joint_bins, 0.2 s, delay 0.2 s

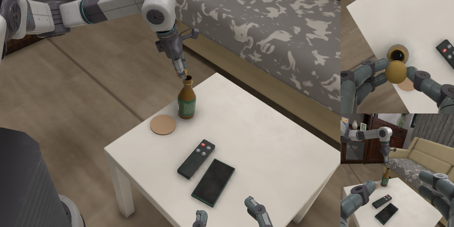R joints 50 22 -1 111 109 -86 23, 638 -109 840, -5 100 -7, 94 7 33, 61, tips 0 -40 145, 12 38 146, -12 38 146. L joints 18 54 19 117 -128 97 -68, 566 447 652, 28 9 -96, 20 -98 -3, 23, tips 0 20 145, 12 -19 146, -12 -20 146. Torso joints 39. Camera 559 -340 1327, -2 67 -74, 100 4 0

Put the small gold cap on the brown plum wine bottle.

128 128 128 128 128 128 128 123 128 128 128 128 128 128 128 128 128 136 130 120 124 126 129 129 17 128 128 128 128 128 128 128 128 128 128
